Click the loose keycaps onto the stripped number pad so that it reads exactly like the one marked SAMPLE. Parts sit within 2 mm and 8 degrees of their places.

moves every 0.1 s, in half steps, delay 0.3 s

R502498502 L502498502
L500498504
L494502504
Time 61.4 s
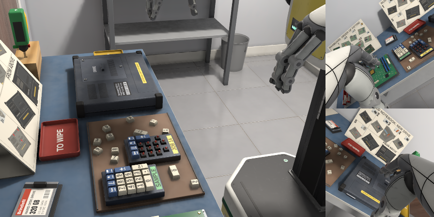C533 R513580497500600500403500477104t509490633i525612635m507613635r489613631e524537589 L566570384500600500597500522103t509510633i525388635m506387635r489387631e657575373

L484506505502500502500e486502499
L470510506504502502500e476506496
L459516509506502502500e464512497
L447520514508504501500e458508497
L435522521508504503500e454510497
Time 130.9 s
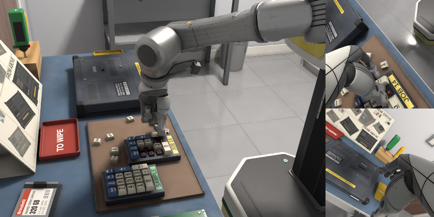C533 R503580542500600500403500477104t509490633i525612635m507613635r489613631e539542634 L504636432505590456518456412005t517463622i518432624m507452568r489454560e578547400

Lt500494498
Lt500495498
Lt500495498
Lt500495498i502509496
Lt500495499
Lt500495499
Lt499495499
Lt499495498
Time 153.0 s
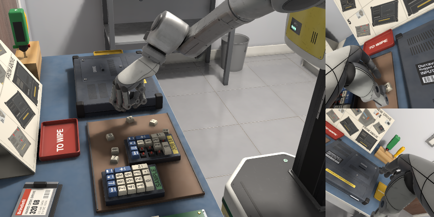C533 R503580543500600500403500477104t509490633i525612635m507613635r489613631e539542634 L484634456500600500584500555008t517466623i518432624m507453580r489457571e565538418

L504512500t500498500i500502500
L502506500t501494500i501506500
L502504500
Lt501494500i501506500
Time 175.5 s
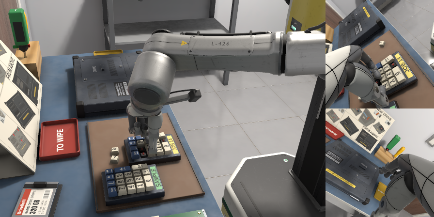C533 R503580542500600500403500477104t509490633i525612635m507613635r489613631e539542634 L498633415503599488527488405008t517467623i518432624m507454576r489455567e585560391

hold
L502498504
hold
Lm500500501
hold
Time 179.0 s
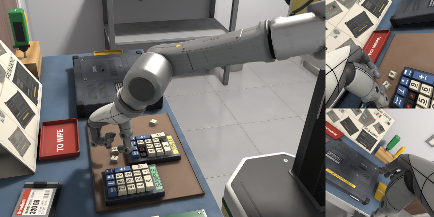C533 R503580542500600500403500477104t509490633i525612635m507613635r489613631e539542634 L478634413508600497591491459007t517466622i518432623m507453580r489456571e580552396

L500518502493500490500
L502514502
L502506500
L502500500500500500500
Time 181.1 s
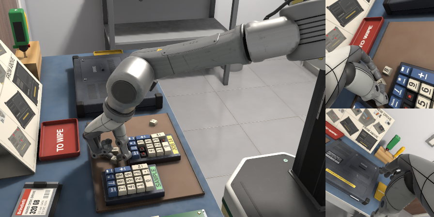C533 R503580542500600500403500477104t509490633i525612635m507613635r489613631e539542634 L478641413521597490589476460003t517463622i519436623m507453573r489456565e572556403

L520458497512466533500i501507497m500499497r500499498
L520474503507452514500e524446498
L519486507502444502500e516478495
L519496507500440500500e515510485
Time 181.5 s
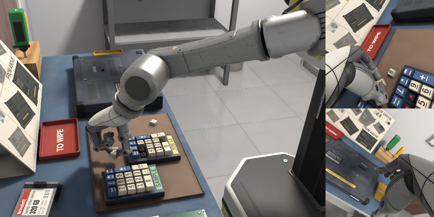C533 R503580542500600500403500477104t509490633i525612635m507613635r489613631e539542634 L478635413506600496594493465002t517463623i519436624m507453570r489455561e581550396

L518500501500434502500e507516489
L518498499500434504500
L520498501500434502500
L520498503500434500500
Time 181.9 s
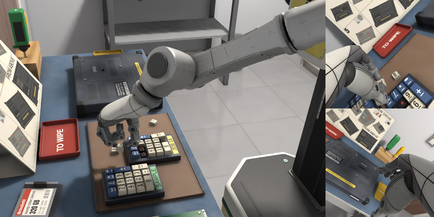C533 R503580543500600500403500477104t509490633i525612635m507613635r489613631e539542634 L482631413501600500600499504003t517463623i519436624m507452568r489454560e586543394

L518498503500434498500e468496526
L518498503500434498500e462494533
L518498503498434498500e460496535
L520498503498434498500e458500537
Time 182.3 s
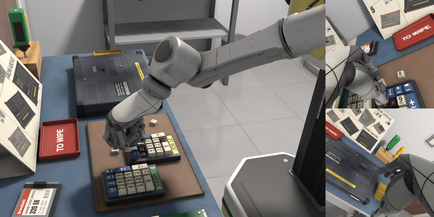C533 R503580542500600500403500477104t509490633i525612635m507613635r489613631e539542634 L486631413499600500586500551003t517463623i519436624m507452568r489454560e585545394

L520498503500434498500e457502539
L520498503500434498500e457504541
L518498501500434498500e457508541
L520498501500434496500e459510541
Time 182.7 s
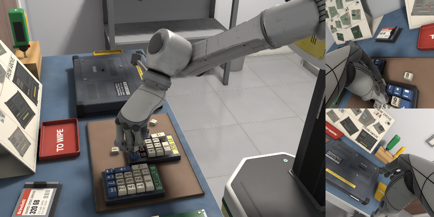C533 R503580542500600500403500477104t509490633i525612635m507613635r489613631e539542634 L489631413499600500551500586003t517463623i519436624m507452568r489454560e579544400

L518504503500440496500
L514510503500450498500
L512510501500468498500
hold
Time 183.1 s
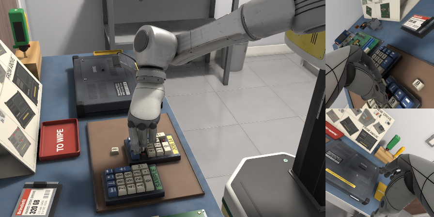C533 R503580542500600500403500477104t509490633i525612635m507613635r489613631e539542634 L493631413499600500504500600003t517463623i519436624m507452568r489454560e572544407

hold
L502498502500500498500
hold
hold
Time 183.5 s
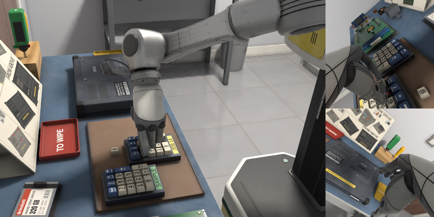C533 R503580542500600500403500477104t509490633i525612635m507613635r489613631e539542634 L495633413499600500479500598003t517463623i519436624m507452568r489454560e568547410

L502502500500498500500
L500506502500496500500
L498510504
L500510502t501493497i501506498r500499500
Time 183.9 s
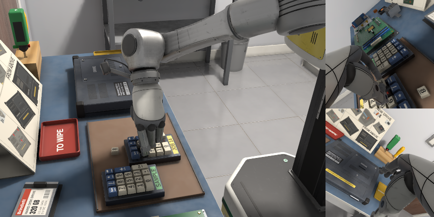C533 R503580542500600500403500477104t509490633i525612635m507613635r489613631e539542634 L495633413500600500479500598003t517463623i519436624m507452568r489454560e568547411

L502506500t500497499i500503499
L504502500t500501500i500500499r500501500
Li500499500r500501500
L502500500t500501500
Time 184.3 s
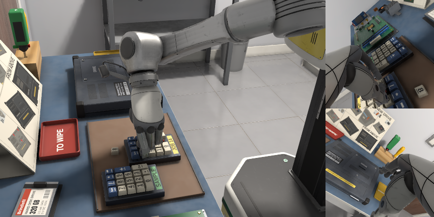C533 R503580542500600500403500477104t509490633i525612635m507613635r489613631e539542634 L495635414501600500478500597003t517463623i519436624m507452568r489454560e566548412

Lt500502500i500498500
Lt500502500i500498500
L502492500502500502500t500503500i500497500
L504482502506500502500m500501505r500501504
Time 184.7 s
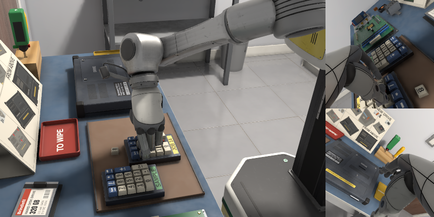C533 R503580542500600500403500477104t509490633i525612635m507613635r489613631e539542634 L495635413500600500478500597004t517464623i518435624m507452568r489455560e566549411

L507480508512500503500m500501506r500501506
L509488519518500505500m500500506r500501506
L509496519518500505500m500500507r500501506
Lr500501505
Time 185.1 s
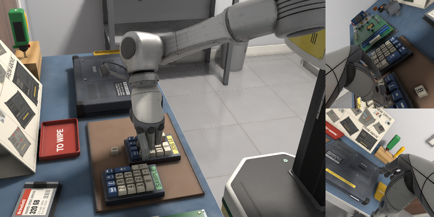C533 R503580542500600500403500477104t509490633i525612635m507613635r489613631e539542634 L495634414500600502478498597008t517466623i518432624m507452569r489455561e567548411

Lm499500504
hold
Li500501500m500500501
L502508500
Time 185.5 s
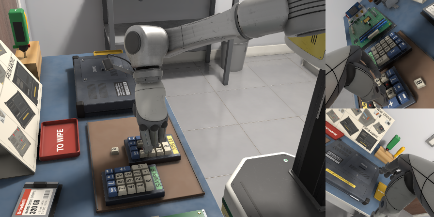C533 R503580542500600500403500477104t509490633i525612635m507613635r489613631e539542634 L496632417497599513478487597008t517467623i518432624m507453578r489457570e571547407

L502522500
L502524500e489512509
hold
Li499497503
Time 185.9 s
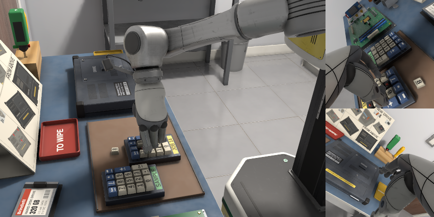C533 R503580542500600500403500477104t509490633i525612635m507613635r489613631e539542634 L496633417497599513478487597008t517467623i519432624m507453580r489457571e570547407

Li499496503
hold
L498504504494500496500i498495504
L491488509479502493500
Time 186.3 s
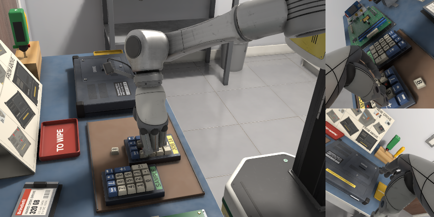C533 R503580542500600500403500477104t509490633i525612635m507613635r489613631e539542634 L496635417496599512478488597007t517467623i519435621m507453580r489457571e570547408

L467478514480506495500i498495504
L439476516488510499500i499498501
L429482517496510500500i500502499
L431494517500510500500i501503498
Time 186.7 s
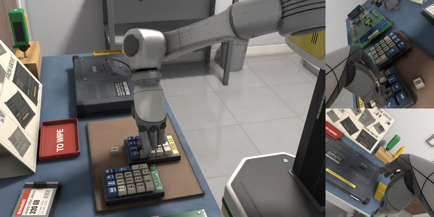C533 R503580542500600500403500477104t509490633i525612635m507613635r489613631e539542634 L495634417499600505478495597008t517467623i518431624m507453580r489457571e567547411

L453500513500508502500
L480502505
L498498500
hold
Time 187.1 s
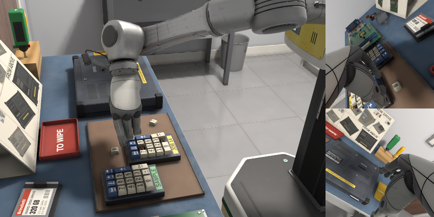C533 R503580543500600500403500477104t509490633i525612635m507613635r489613631e539542634 L480631421501600500485500599009t517467623i518431625m507453580r489457571e558551422

hold
hold
hold
L502500498
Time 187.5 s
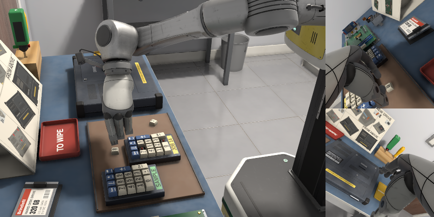C533 R503580542500600500403500477104t509490633i525612635m507613635r489613631e539542634 L478631421500600500487500599008t517467623i518432624m507453580r489457571e557553424

hold
hold
L502500500
L502516498500498500500
L504534498500496500500e489522515
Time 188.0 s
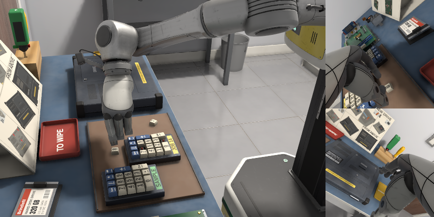C533 R503580542500600500403500477104t509490633i525612635m507613635r489613631e539542634 L477631421500600500487500599008t517467623i518432624m507453580r489457571e557553424

L504538500e489526513
L502530502e493526509
L502522500
L504512498t500498500i500502500
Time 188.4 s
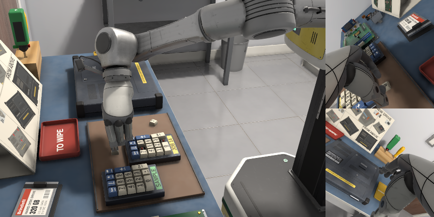C533 R503580542500600500403500477104t509490633i525612635m507613635r489613631e539542634 L477636421500600500485500599008t517467623i518432624m507453580r489457571e556555425

L504506498t501495500i500505500
Lt501494500i500505500
Lt501494500i501505500
Lt500498499i500502499
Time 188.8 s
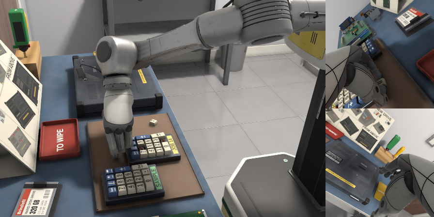C533 R503580542500600500403500477104t509490633i525612635m507613635r489613631e539542634 L477641421500600500485500599007t517466623i518433624m507453580r489457571e556558426

Lt500495498i501505497m500500498r500500498
L502500500t500494497i501507496m500500496r500500497
Lt500494498r500500497
Lt501493497m500500497r500500497
Lt501493498m500500497r500500497
